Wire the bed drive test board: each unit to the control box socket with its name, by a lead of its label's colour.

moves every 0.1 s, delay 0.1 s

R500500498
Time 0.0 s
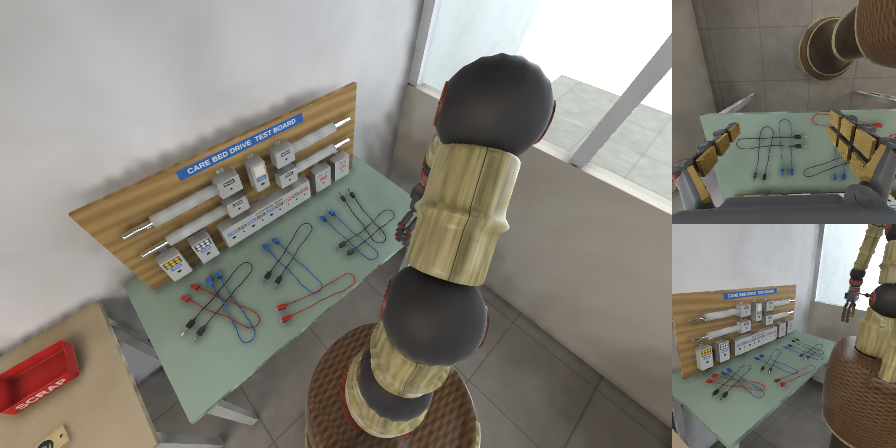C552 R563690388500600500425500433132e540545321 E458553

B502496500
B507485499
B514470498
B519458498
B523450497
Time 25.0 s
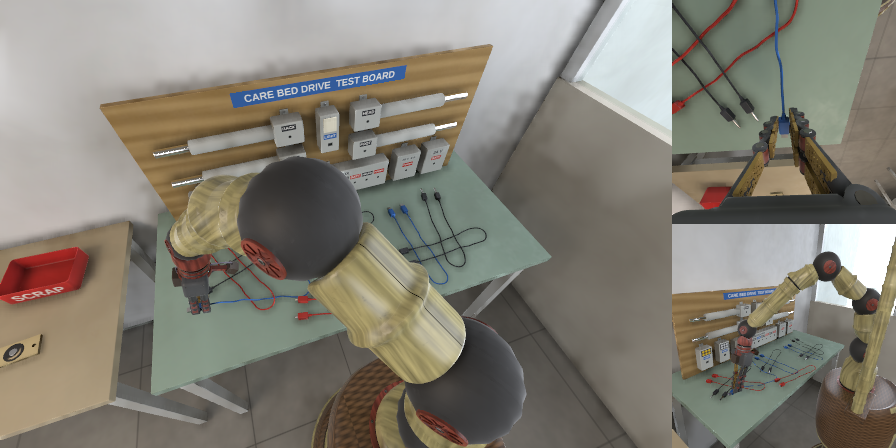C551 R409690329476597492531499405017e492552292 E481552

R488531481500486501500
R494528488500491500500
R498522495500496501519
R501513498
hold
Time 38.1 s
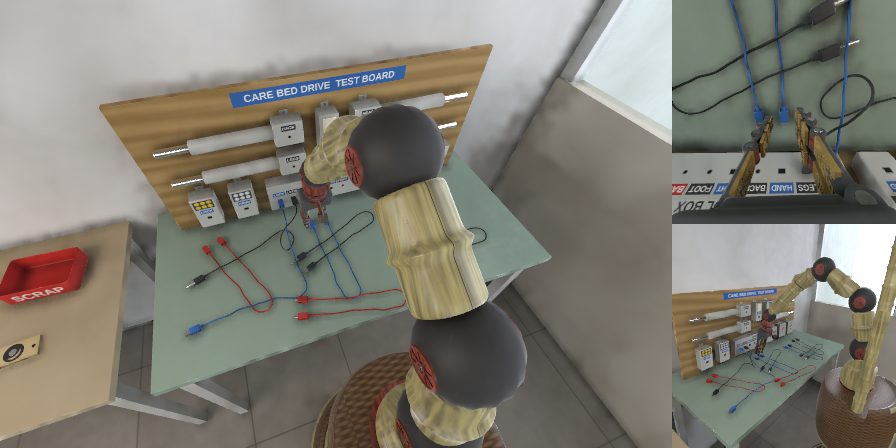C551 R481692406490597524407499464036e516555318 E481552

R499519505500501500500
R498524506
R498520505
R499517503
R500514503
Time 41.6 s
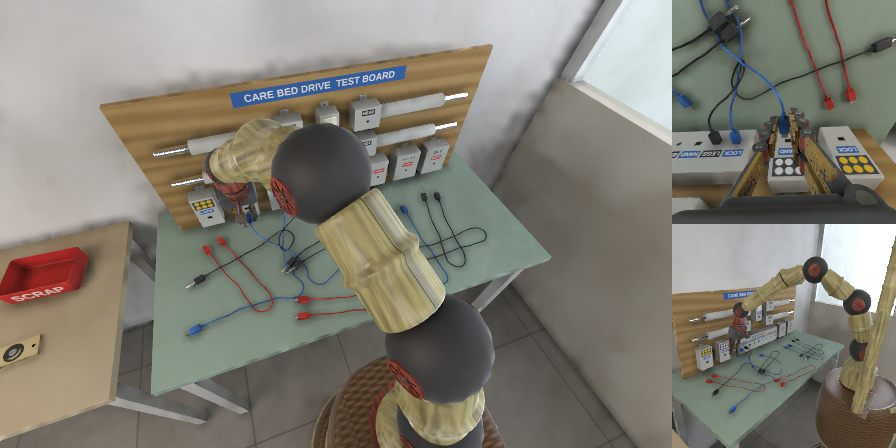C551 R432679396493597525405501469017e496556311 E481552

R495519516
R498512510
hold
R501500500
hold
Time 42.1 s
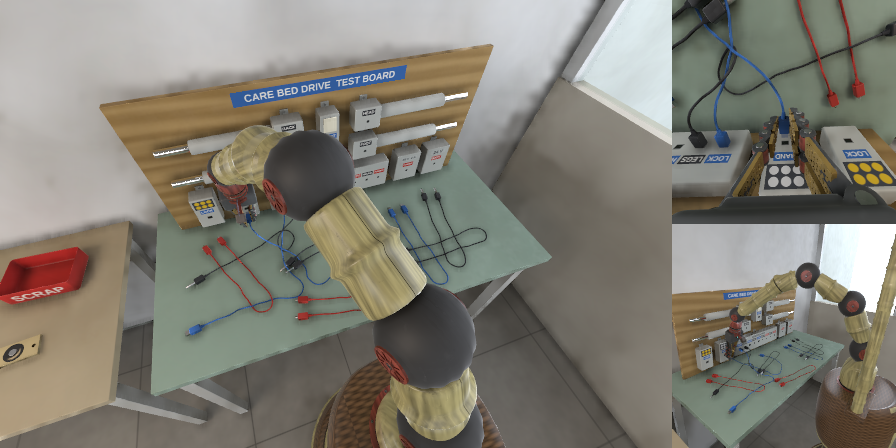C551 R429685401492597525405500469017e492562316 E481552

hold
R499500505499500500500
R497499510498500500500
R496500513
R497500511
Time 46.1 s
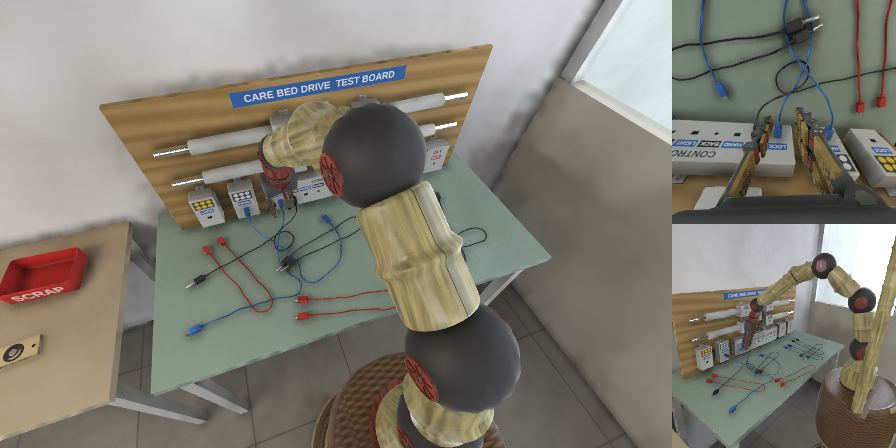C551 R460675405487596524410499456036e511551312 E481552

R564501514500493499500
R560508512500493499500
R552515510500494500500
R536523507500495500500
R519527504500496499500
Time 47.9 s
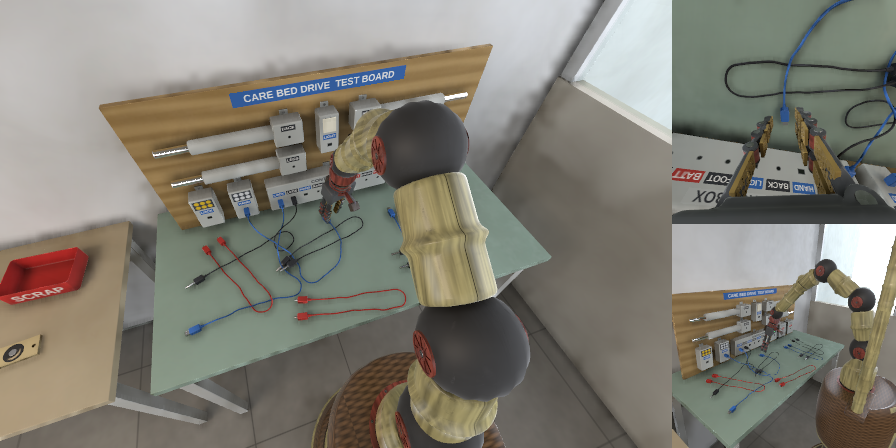C551 R496693413484596521419499442036e524557322 E481552

hold
hold
R499510500
R497520502
R496525502500499500500
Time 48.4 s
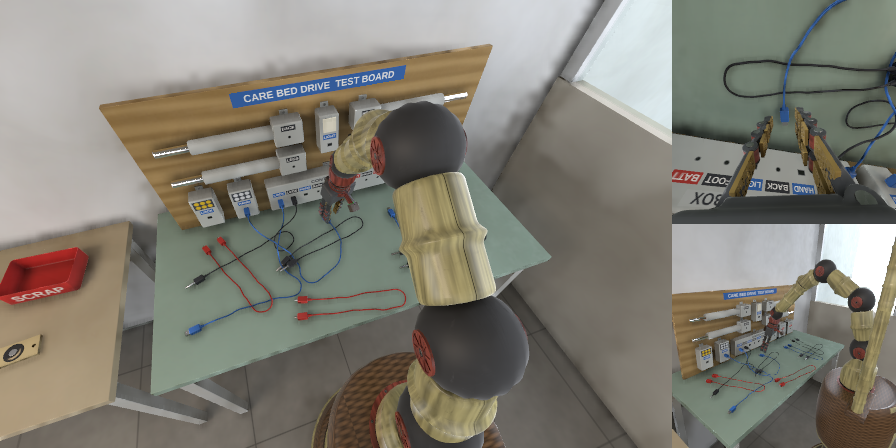C551 R495695414484596521419499442036e524557323 E481552

R497520503
R498517503
R498514503
R499510501
hold
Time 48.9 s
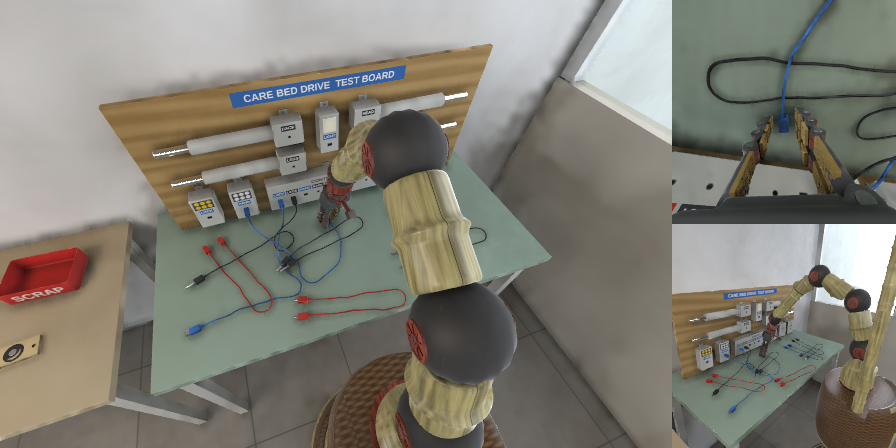C551 R494704416484596521419499441036e522564329 E481552

hold
R501500499500500500464
hold
hold
hold
hold
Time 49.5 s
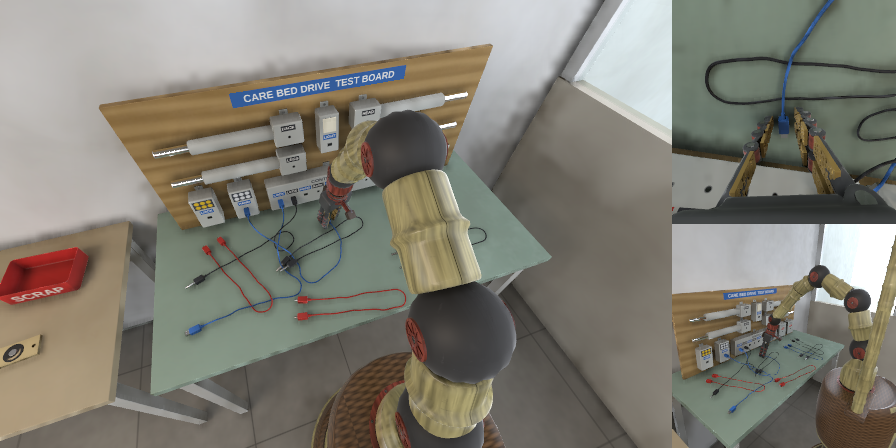C551 R494704416484596521419499441032e522564329 E481552

hold
hold
hold
hold
hold
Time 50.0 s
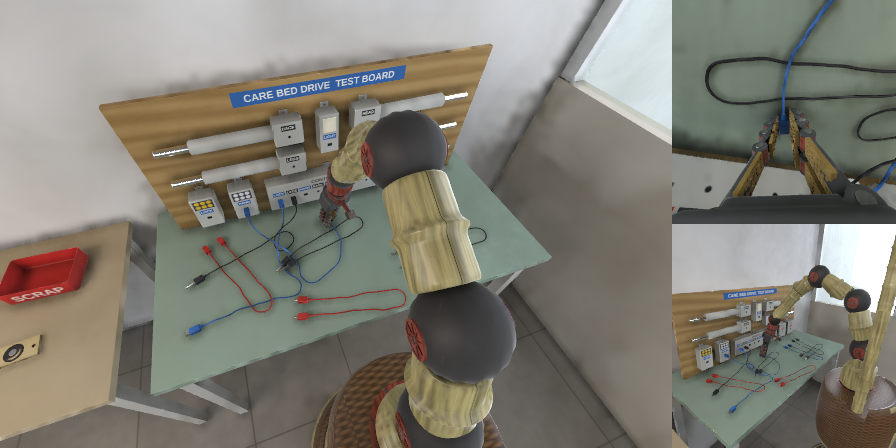C551 R494704416484596521419499441017e522564329 E481552

hold
hold
R504485494500501500500
R507468490500502500500
R506452490500505500500
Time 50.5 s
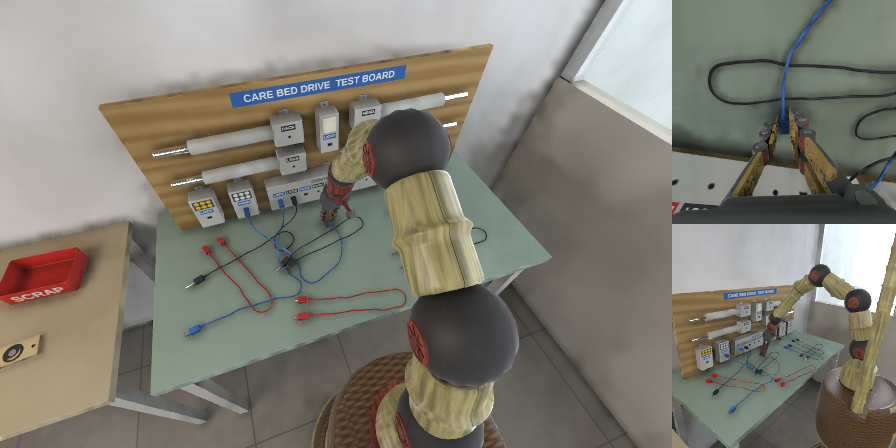C552 R495701414484596521419500442017e523563328 E481552

R500449493499509500500
R490449495500513499500
R480455494500515499500
R468474494500515500500
R463494496499513500500
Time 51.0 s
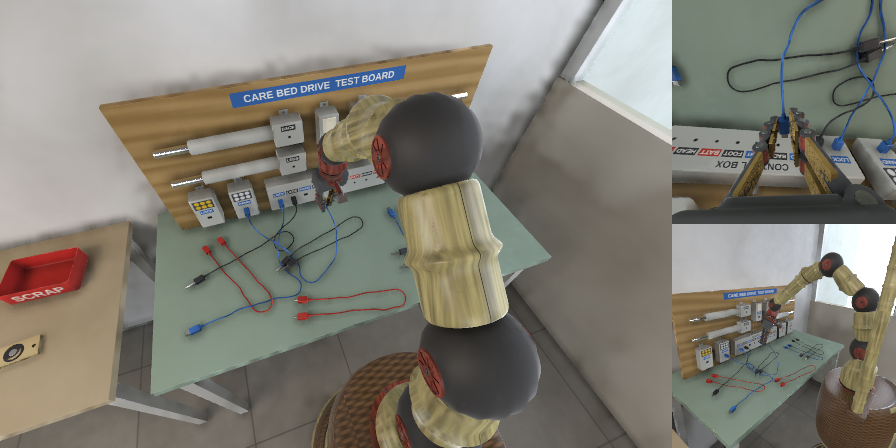C551 R490676411489596524409500458017e523550314 E481552

R471513504499509500500
R483519512500505501500
R492522516
R495520515
R498513509
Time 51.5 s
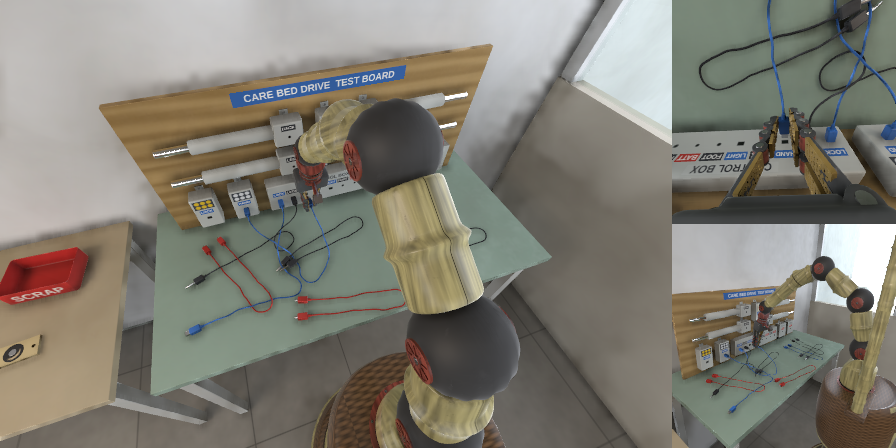C551 R479683416492597524405500469017e516554319 E481552

R499505504
hold
R501500499
hold
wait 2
R499500505499500499500
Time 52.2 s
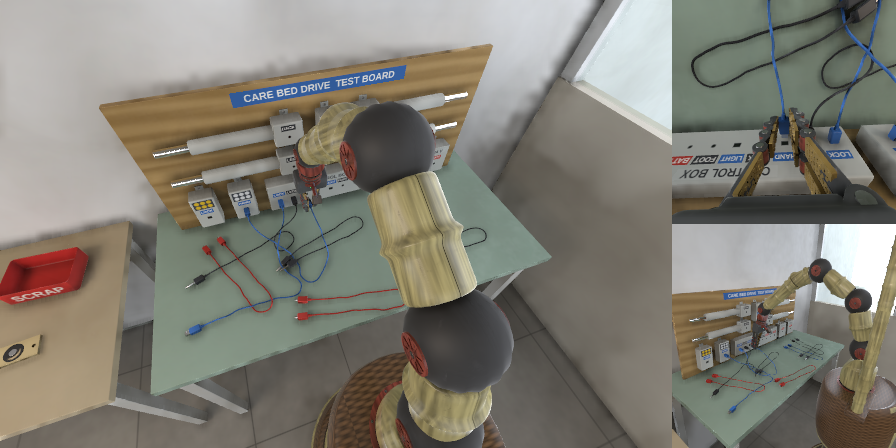C551 R478685417491596525405499469017e515557322 E481552

R498499510
R497500512
R498500510
R497499510500500500500
R497500512
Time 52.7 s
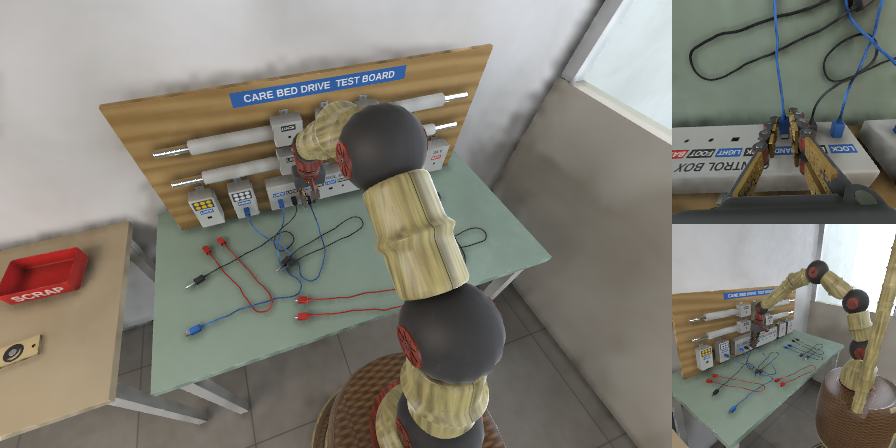C551 R477685421492597524405500469017e514559325 E481552

R496500515
R496501516
R496501514
R497500511
R500499504
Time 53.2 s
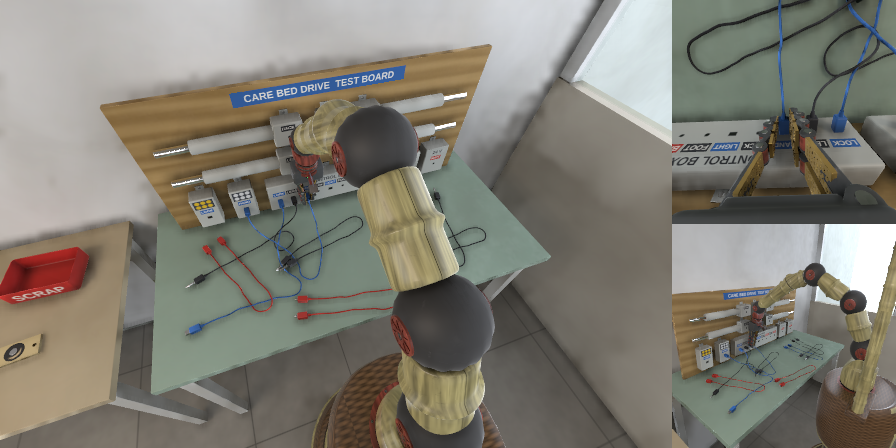C551 R476685426493598520405500469017e512562330 E481552

R502499497
R502499496
hold
hold
hold
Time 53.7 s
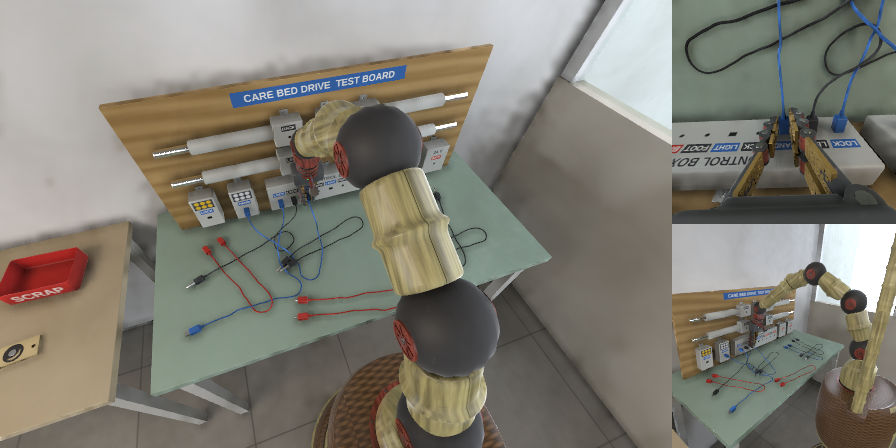C551 R476685424492597523405500469017e513561327 E481552

hold
R502498499500500500519
R501498500
hold
hold
hold
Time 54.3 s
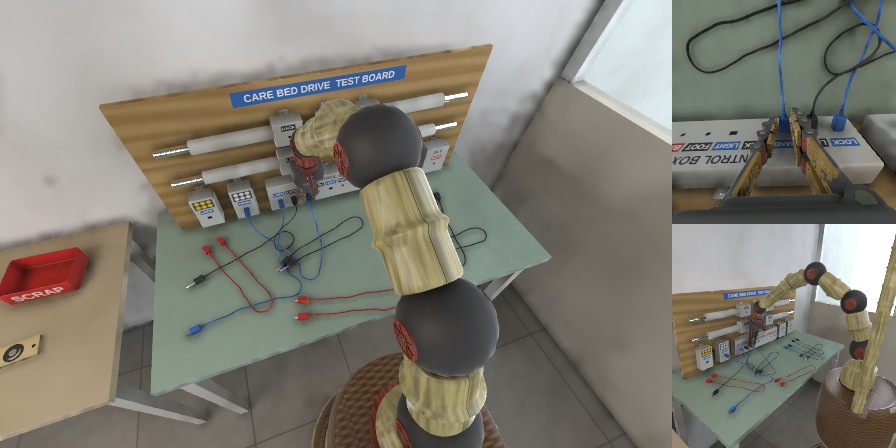C551 R476685425493597523405500469025e513561327 E481552

hold
R501501499
hold
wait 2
R503488493501499501500
R505476486502497501500
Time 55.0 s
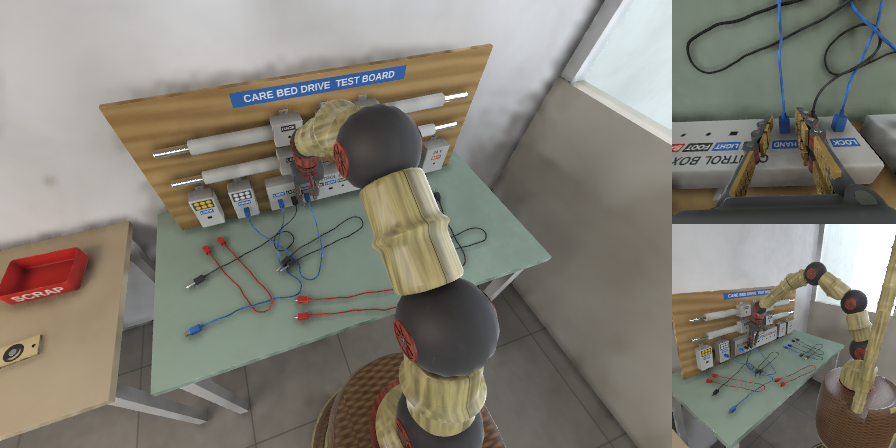C551 R476685425493597523405500469036e513561327 E481552

R507474479502491501500
R509483472500483500500
R511490464499475499500
R513490457499469500500
R514490453499465500500
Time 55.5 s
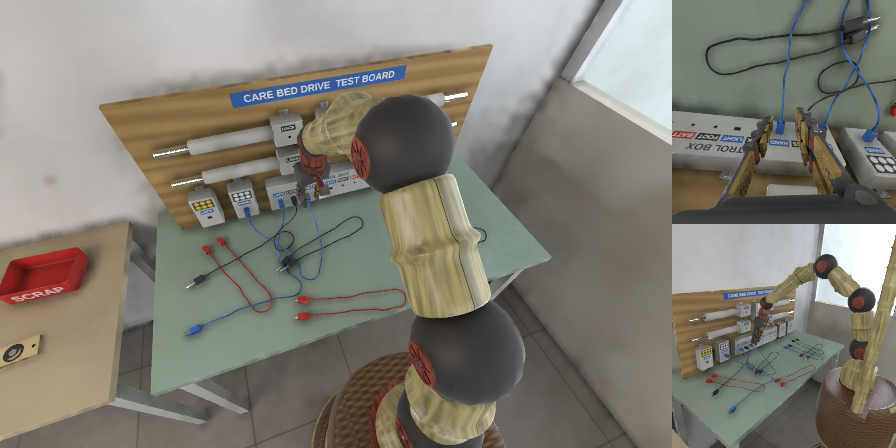C551 R480675413487596523414500449036e519551315 E481552

R514489453499464500500
R513490453499464500500
R512490453499464500500
R512491453499464500500
R509493456499464500500
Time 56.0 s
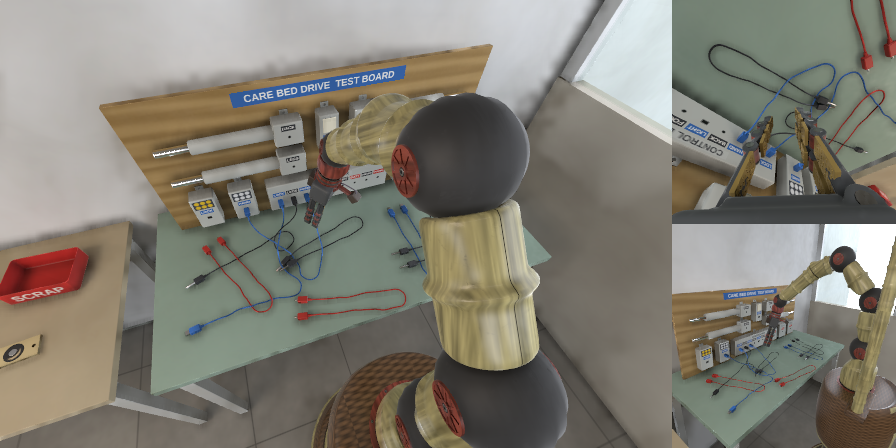C551 R486670390476596511460501408036e527543300 E481552

R501500465499467500500
R493507476499471499500
R488513486499478499500
R486514493499482500500
R482520498499480500500
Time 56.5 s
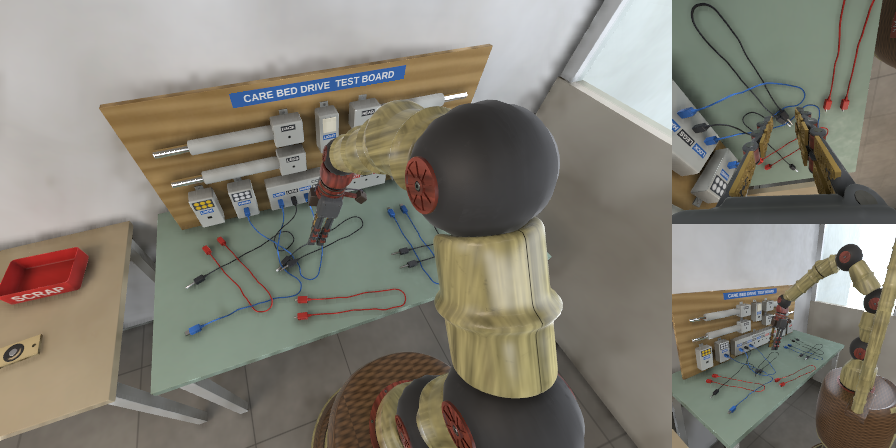C551 R485670374475597497513500401036e528542296 E481552

R476526503500475500500
R474533507500473500500
R476534509500474501500
R482534506500481501500
R487531502500489501500
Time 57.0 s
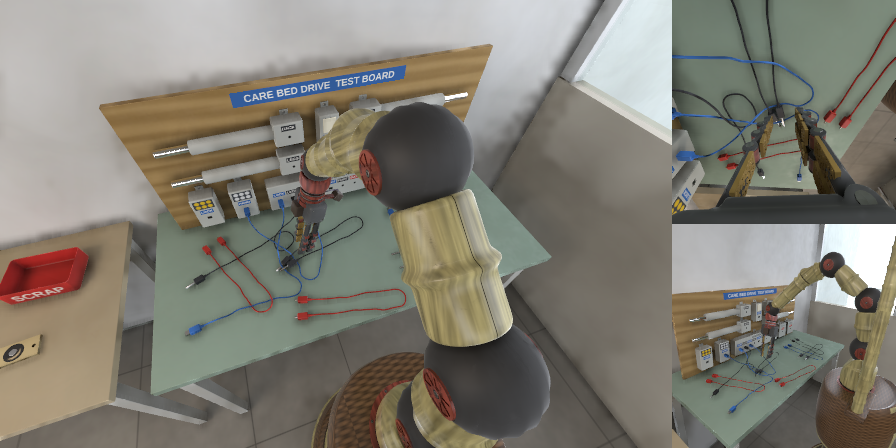C551 R473684376479597486553499415036e519551311 E481552

R494520499
R499507500501499501500
R501499500
hold
hold
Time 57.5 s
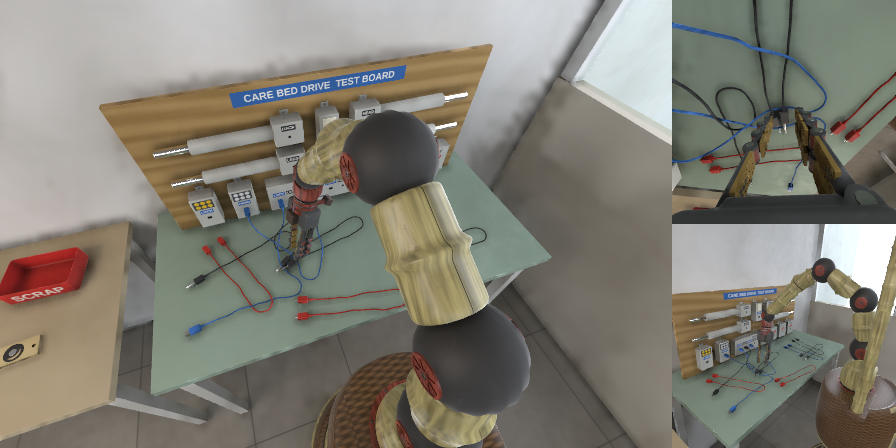C551 R470692377479596484561500421036e515556316 E481552

hold
R501509499500499500488
R502517499500497500500
R501524498
R499524498
R495519493
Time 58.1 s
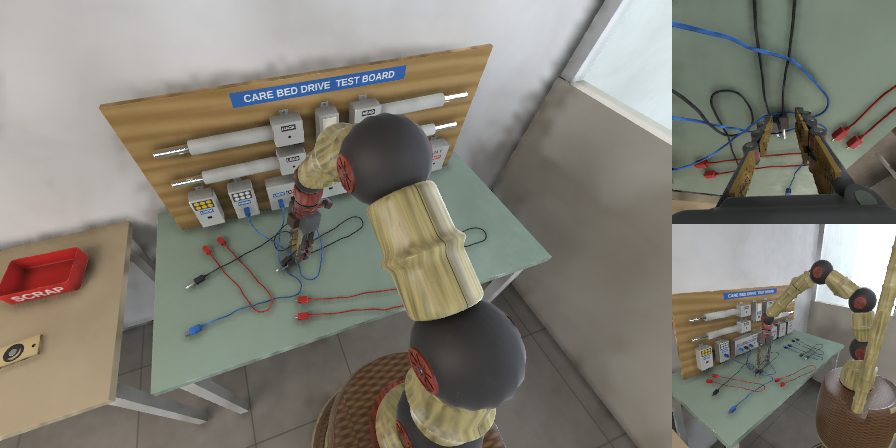C551 R470696377480596483563500422036e514559319 E481552

R491510491501500501500
R493503492
hold
hold
hold
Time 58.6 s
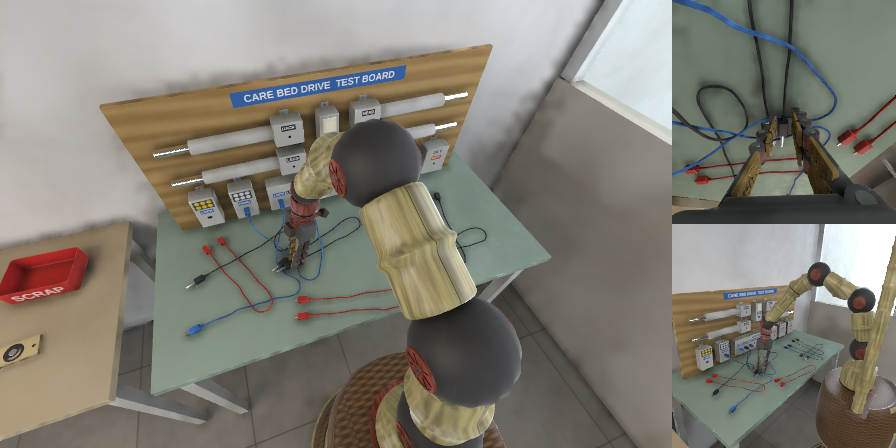C551 R467703374479596484563500423024e512561320 E481552

hold
hold
R499500498498503503500
R497500496496506505500
R497500496495506506500
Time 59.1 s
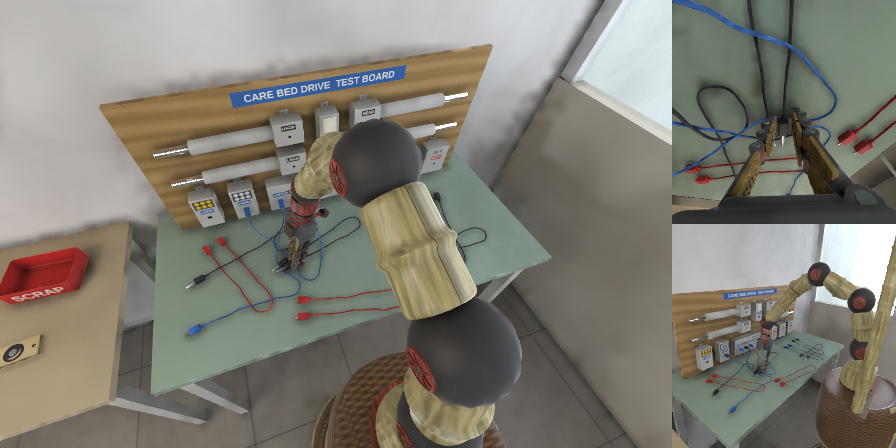C551 R467703374478596483562500422024e512561320 E481552

R498499496496505505500
R499499497498503503500
hold
hold
R501501500500500501476
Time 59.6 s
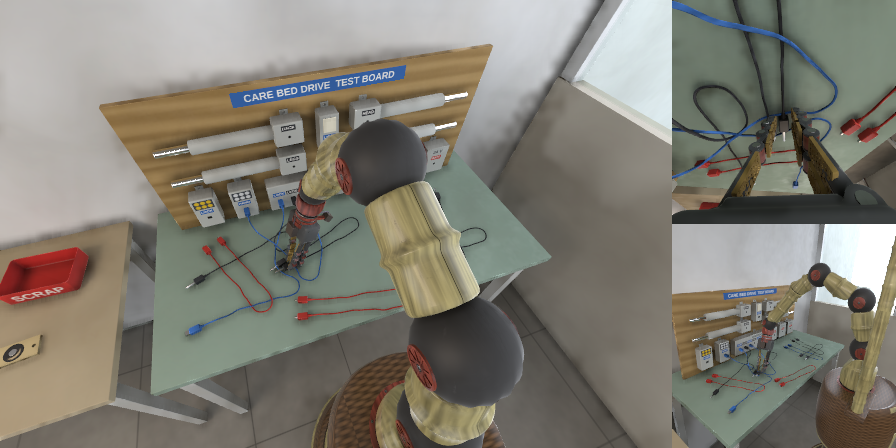C551 R465702373470593480556500417024e513562321 E481552

hold
R501501500500500500500
hold
R500500499
hold
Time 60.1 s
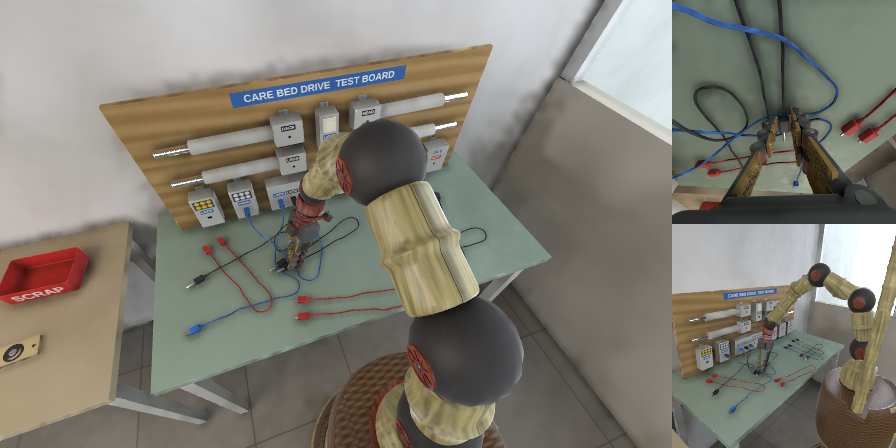C551 R465703373470593480556500417019e514562321 E481552

hold
hold
hold
hold
hold
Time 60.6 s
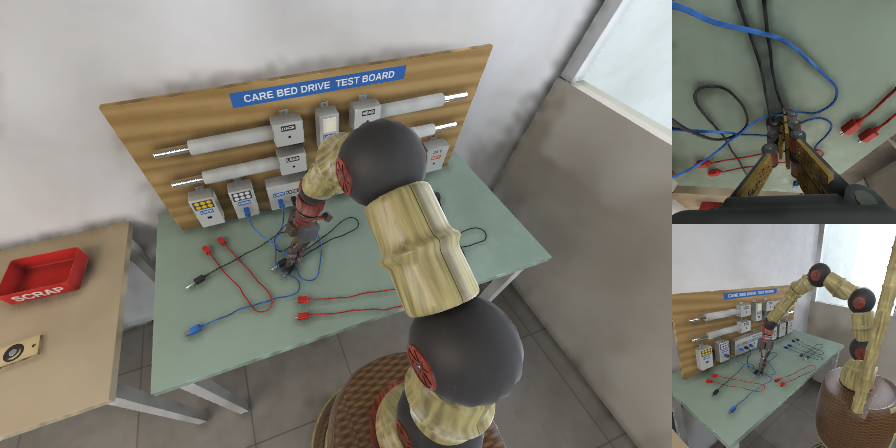C551 R465702373470593480556500417000e514562321 E481552

R502493500503500496500
R503486501506500493536
R503481502505500493500
R505483501502500496500
R506484503
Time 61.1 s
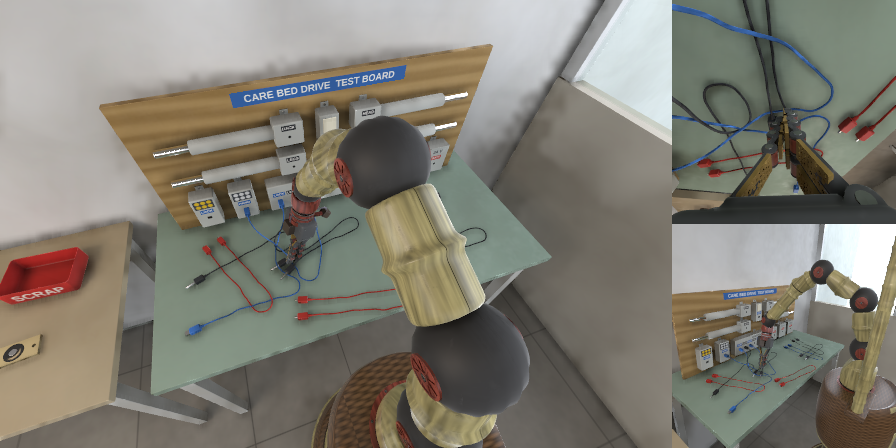C551 R466698373477596485556501417000e513558317 E481552

R506485502
R503490501
hold
hold
hold
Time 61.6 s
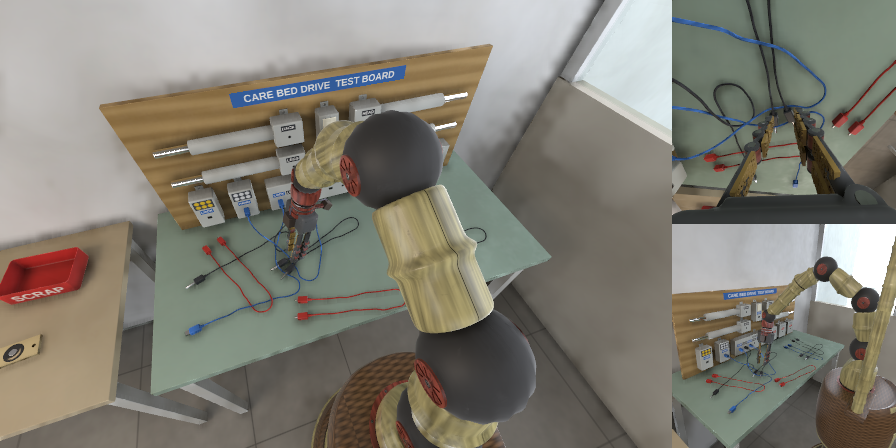C551 R468692374478596485556500417036e515555314 E481552

hold
R501500499500495500500
R500500499500490500500
R500501499500486500500
R500501498500485500500
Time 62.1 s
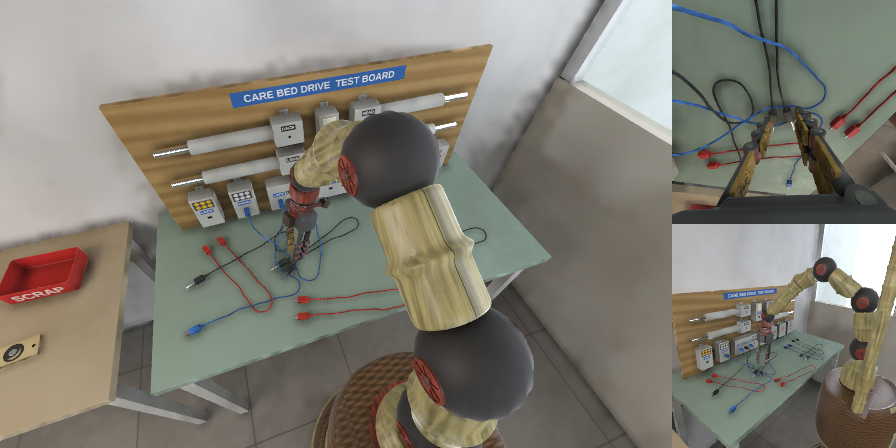C551 R467692374479596483563500423036e514555315 E481552

R500501498500485500500
R499500499501485500500
R499500498500488500500
R500500498500491500500
hold
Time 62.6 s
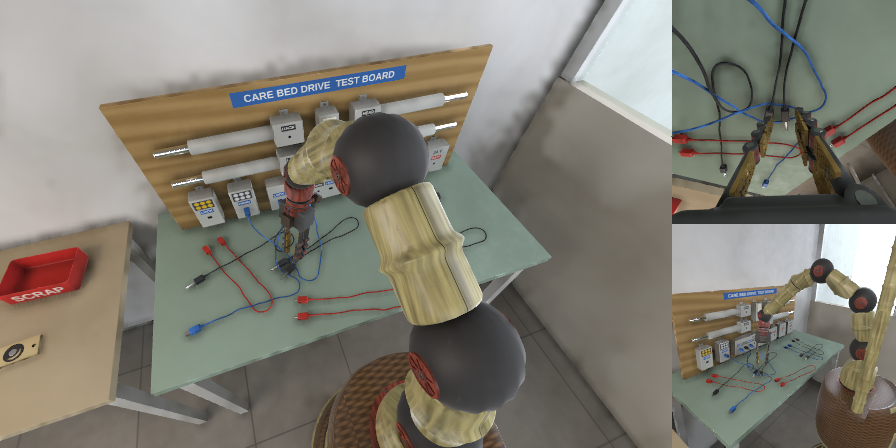C551 R467692374484596479580500440036e512557317 E481552

hold
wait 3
R500506498500500500489
R499511496
R499514495
R499513495
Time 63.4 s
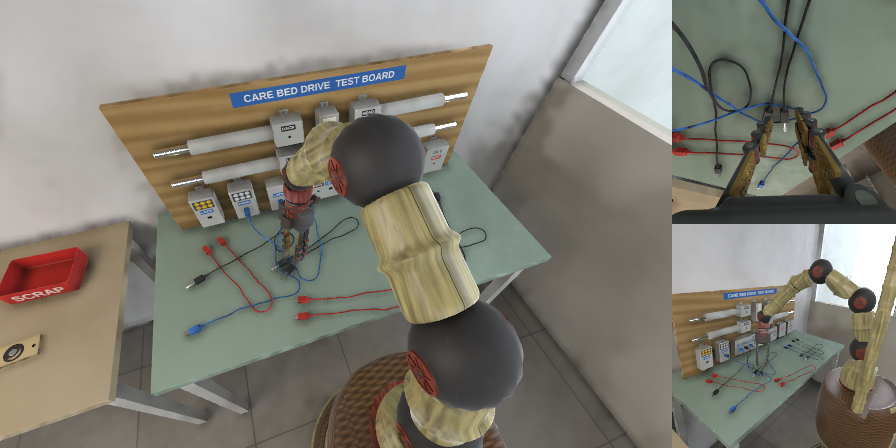C551 R467694373485596478582500442036e511558317 E481552

R500514496
R499515495
R499516496500500501500
R498515496
R500510497
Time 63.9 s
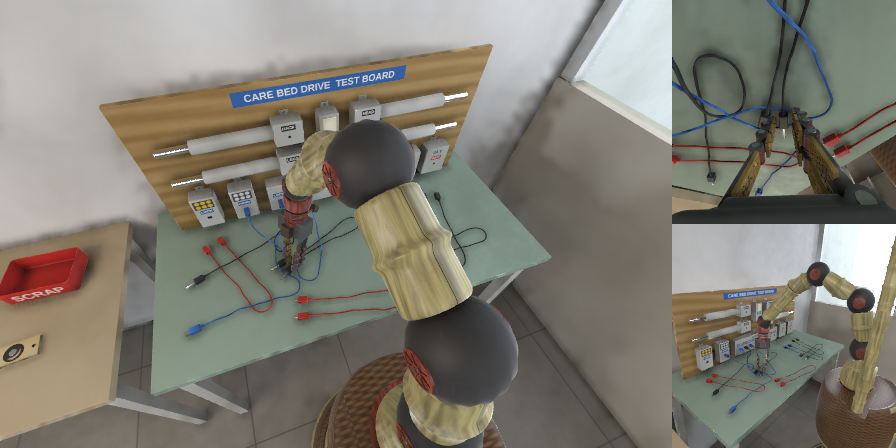C551 R466701371485596478582500442025e509561319 E481552

hold
hold
R501500500501500500475
hold
R500500499500500500500
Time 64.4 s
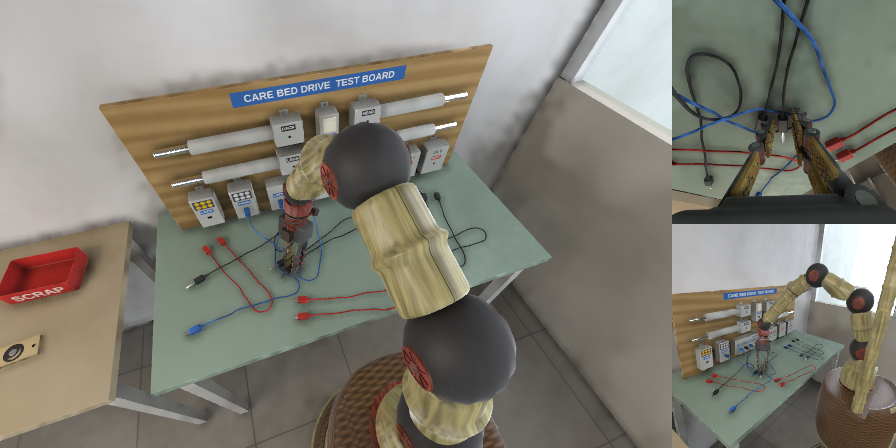C551 R465704370484596479582500442025e509562320 E481552

hold
hold
hold
hold
hold
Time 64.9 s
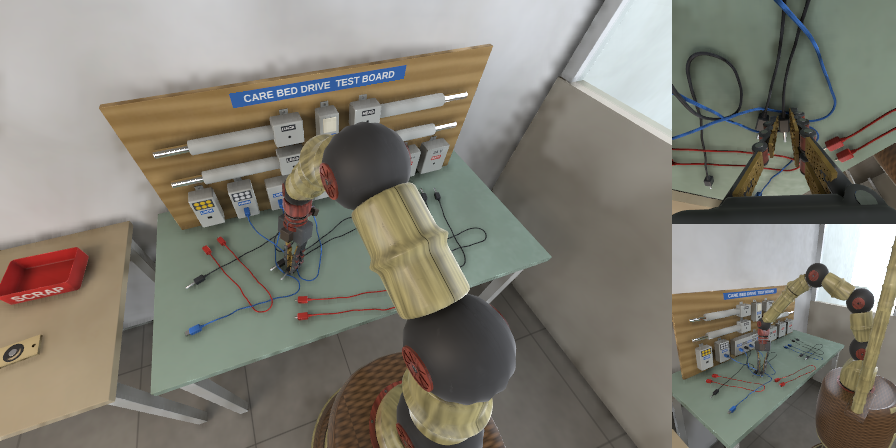C551 R465703370484596478582500442018e509562320 E481552

hold
hold
hold
hold
R505487505500501500500
R508474509500503500500
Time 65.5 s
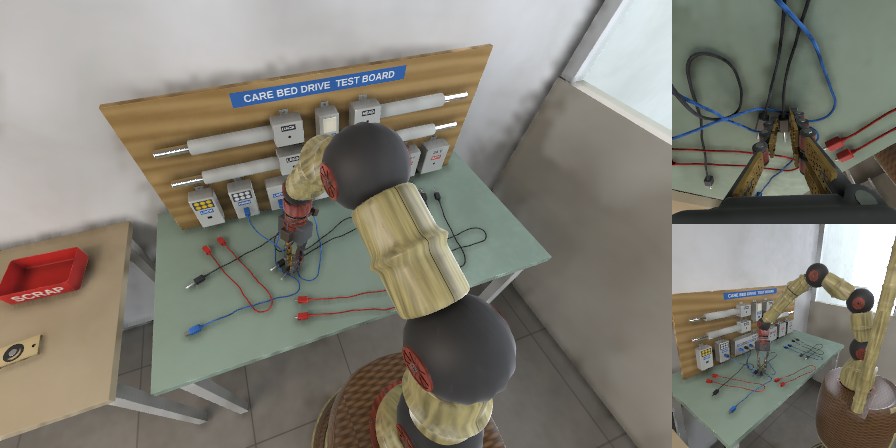C551 R465704370484596478582500442017e509562320 E481552

R510468511500508500500
R509473507500513500500
R507480505500516500500
R506485504500517500500
R509486508500523500500
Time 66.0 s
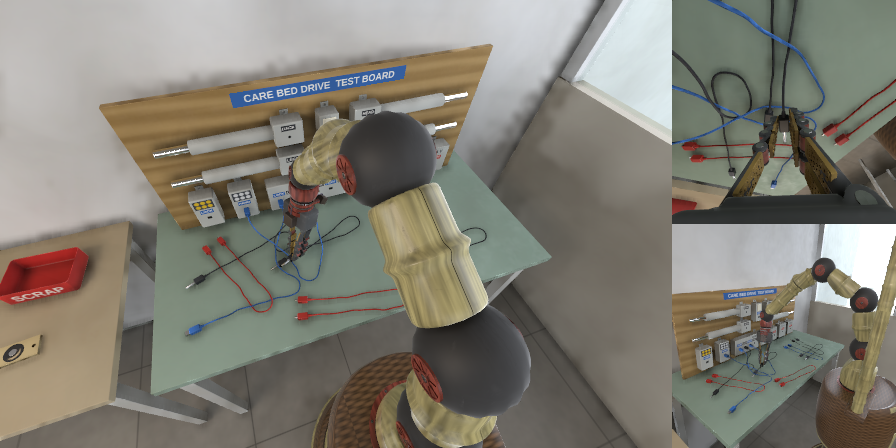C551 R469691374481596482571501430017e514556315 E481552

R512485513500529500500
R517487518500534500500
R519490522500536500500
R520492524500537500500
R520492523500537500500
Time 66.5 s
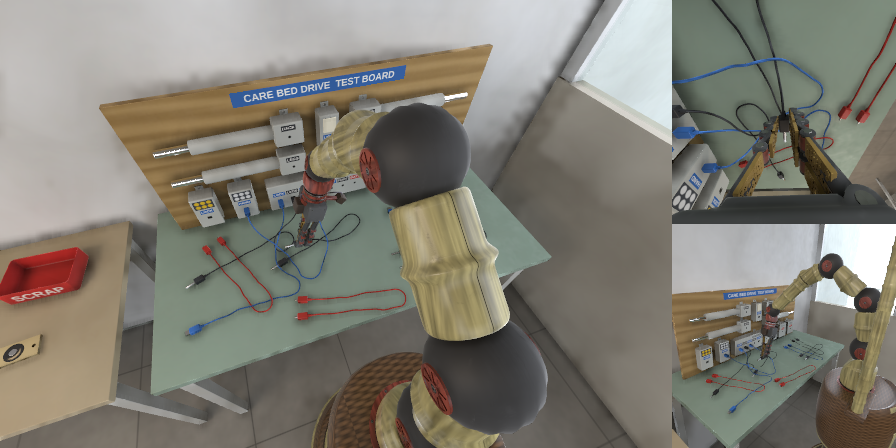C551 R475684382474596493527500404017e521551311 E481552

R520491523500537499500
R519491523500537499500
R518492524501537499500
R517492524501537500500
R517491524501538500500
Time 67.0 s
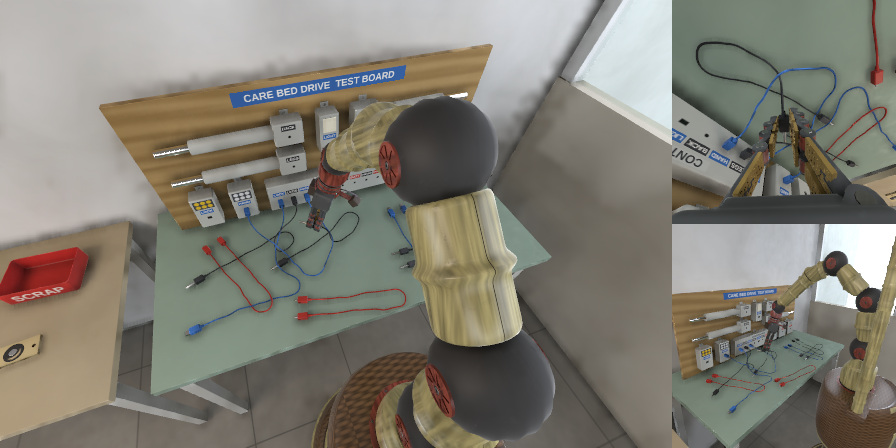C551 R485679394476596510462500407017e525548309 E481552

R517492524500537500500
R513495523500534499500
R509499520500531499500
R504502516501524500500
R502505513501518500500
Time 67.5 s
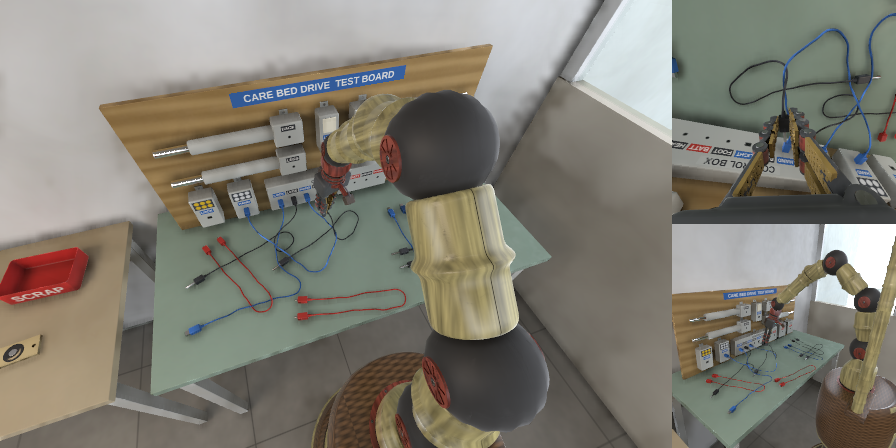C551 R492676407486597522415500447017e525548310 E481552

R499511514500514500500
R496516517500511500500
R495520518500507500500
R495518516
R498512509
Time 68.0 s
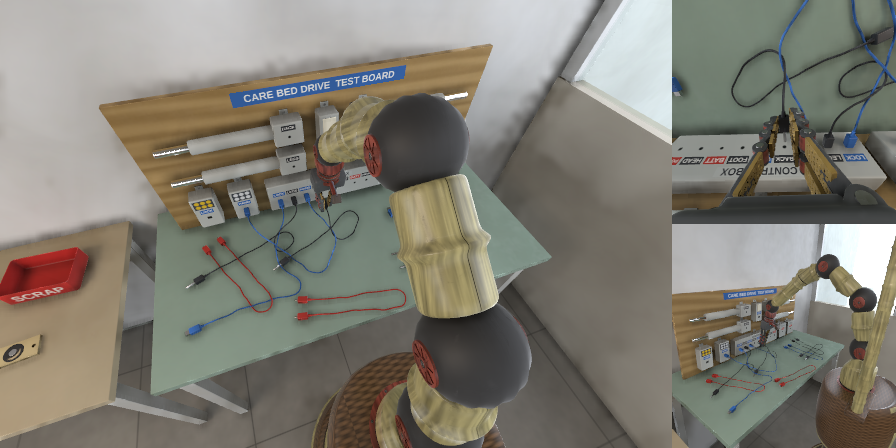C551 R491682415492597524405500468017e521553318 E481552

R500505502
hold
hold
hold
R499498505
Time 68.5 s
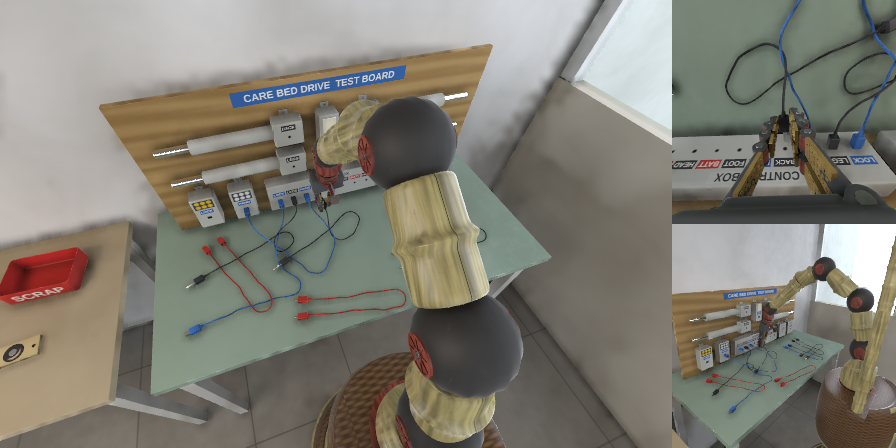C551 R490685417492597525405500469017e520555321 E481552

R497495510499501501500
R497496512
R497499511
R497500512
R496500513
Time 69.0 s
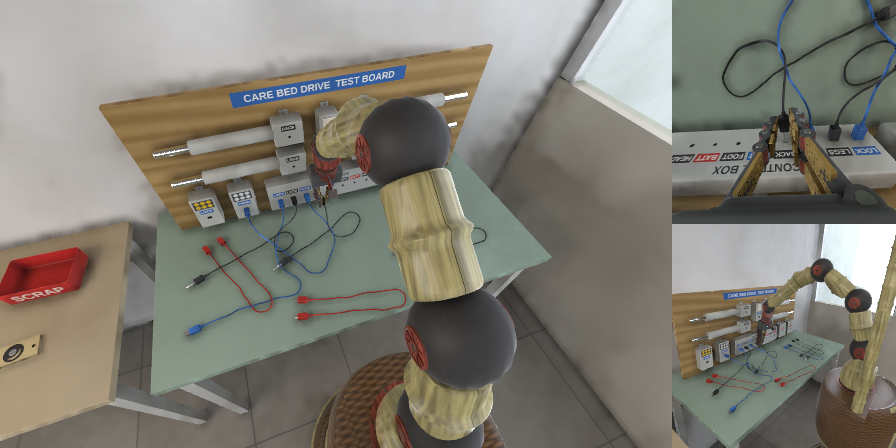C551 R489684422492597524405499470017e519557324 E481552

R495500515
R495500516
R494500518
R494499519
R495499516
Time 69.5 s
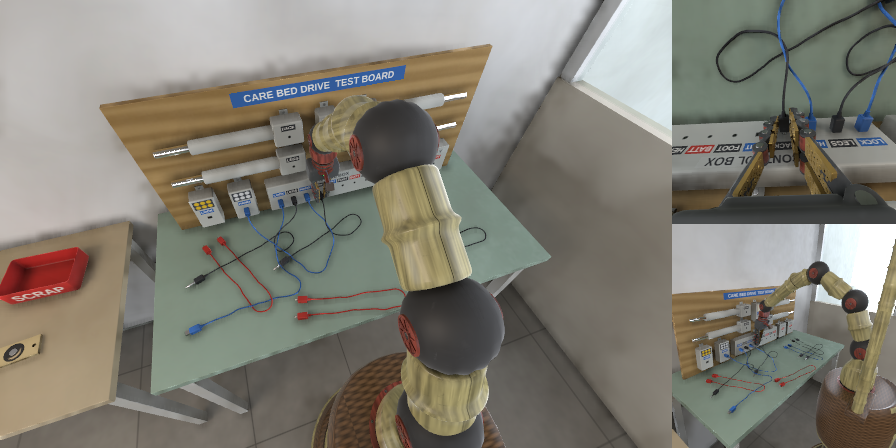C551 R487684428492597522405499469017e518560330 E481552

R497499510
R499499503504500501500
R501499497
R502498496
hold
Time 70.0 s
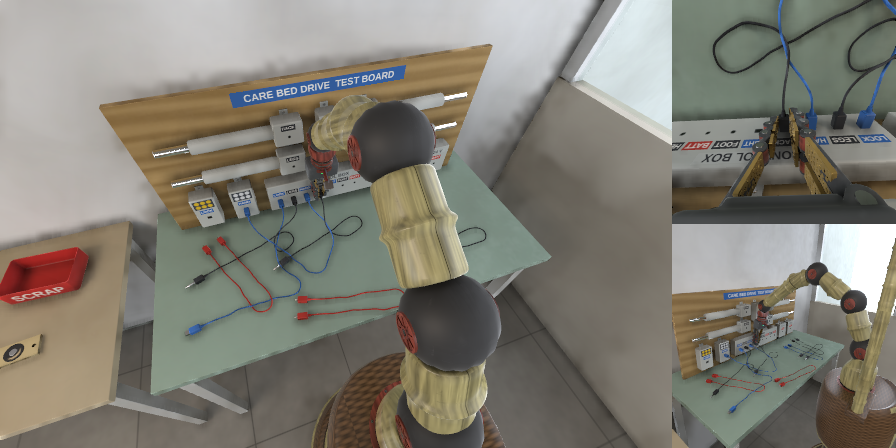C551 R487684429492597523405500469017e518561329 E481552

hold
R501498497
hold
hold
R501498498500500500519
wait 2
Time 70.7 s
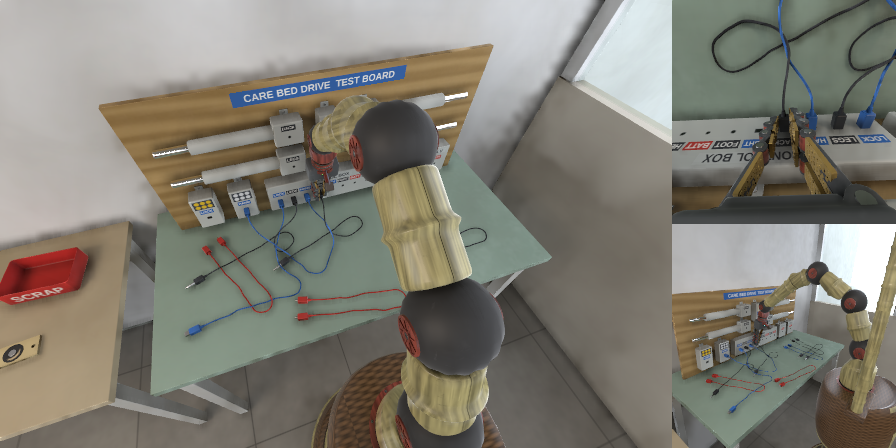C552 R487684428492597524405500469017e518560328 E481552

hold
hold
hold
hold
hold
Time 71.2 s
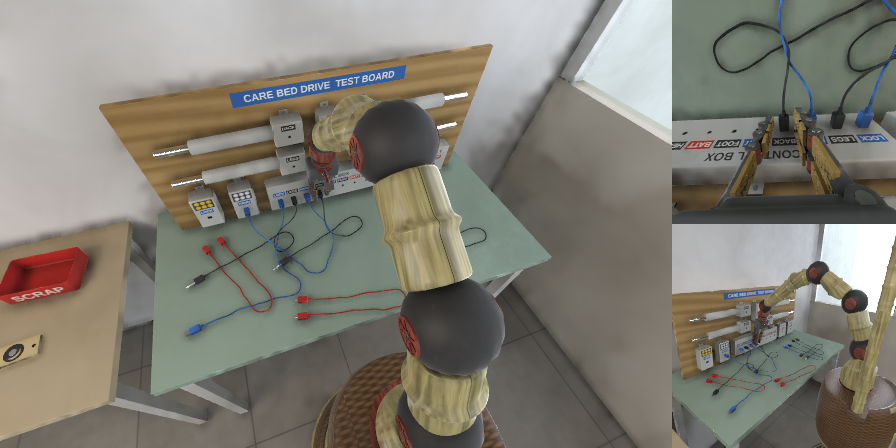C551 R487684428492597524405500469036e518560328 E481552

hold
R502486491501500501500
R503474480501499501500
R500475460502497501500
R496489443500495500500
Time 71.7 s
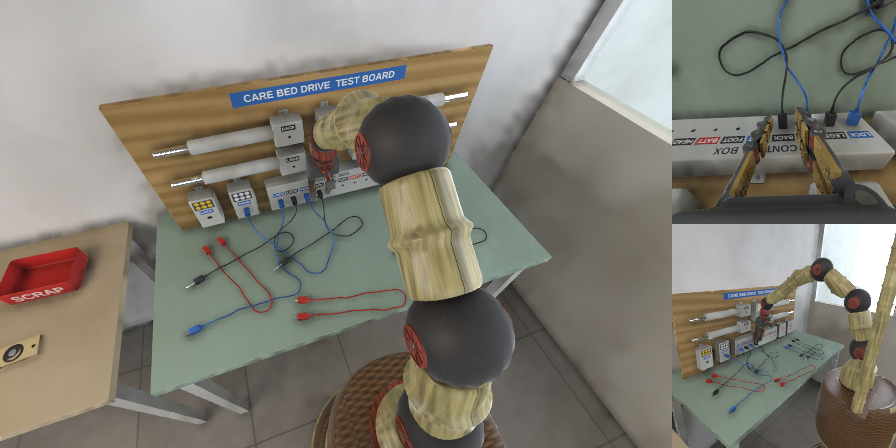C551 R487677423491596525405499468036e519556323 E481552

R493498432499494499500
R492499431499493500500
R492500431499493500500
R490499433499493500500
R477499439499492500500
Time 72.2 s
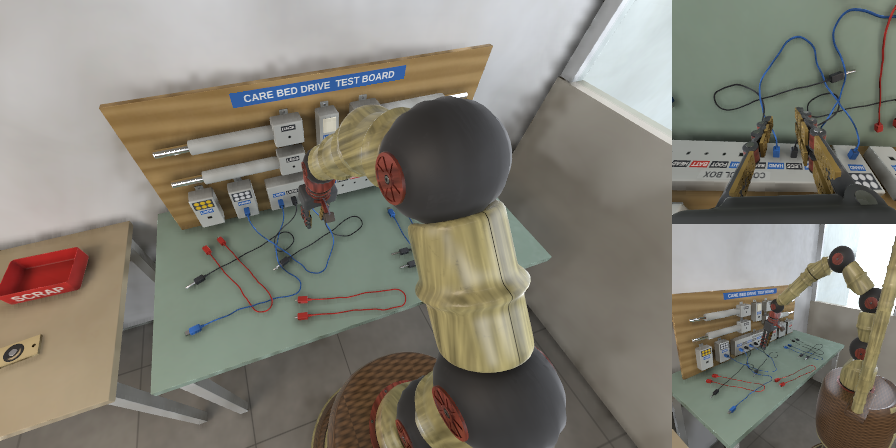C551 R483675390488596525409500458036e523544301 E481552

R463500450499491500500
R447501474499491500500
R438501496499492500500
R433500511499492500500
R432500515499492501500
